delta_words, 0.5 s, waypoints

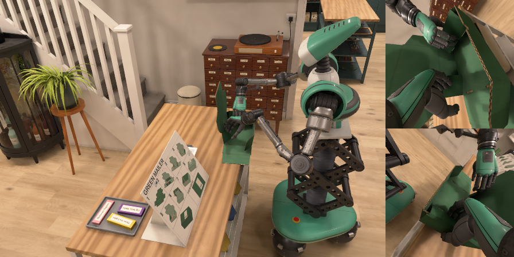R 236 1039 1667, 2 100 7, -20 7 -98, 43, tips 15 17 124, 21 74 125, 4 76 125, -13 73 121, -28 72 109. L 149 1011 1467, -55 83 -9, 17 0 -99, 50, tips 15 -14 124, 21 -79 125, 4 -79 125, -12 -80 122, -27 -82 109. Base. Camera 1884, -4 55 84, 100 6 0

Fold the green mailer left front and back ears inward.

R down 4 away 1 tipaway 0 close 15t500508499i499499500m500497500l500500500 L right 12 down 8 near 83 tipaway 15 cw 2 tipright 5 open 1t500500500i499500500m500499500r500500500l500501500 B500500500
